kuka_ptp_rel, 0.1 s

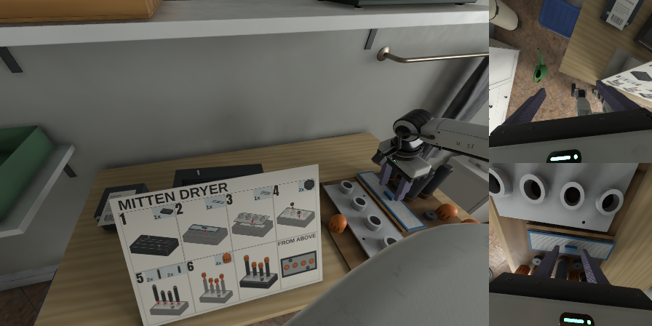R joints 112 102 -127 91 -112 78 -75, 265 -681 57, -10 -27 -96, 94 -34 0, 57. L joints 115 60 -96 117 108 -98 69, 381 260 275, 0 0 -100, 20 -98 0, 128. Torso joints 394. Base. Head -32 42. Camera 141 -44 569, 63 -39 -67, -53 -85 0

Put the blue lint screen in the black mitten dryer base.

R: PTP_REL {A1 -4.60, A2 -1.26, A3 1.64, A4 -1.19, A5 1.37, A6 -2.94, A7 0.37}
L: PTP_REL {A1 -0.01, A2 -0.03, A3 -0.01, A4 -0.06, A5 0.00, A6 0.00, A7 -0.03}
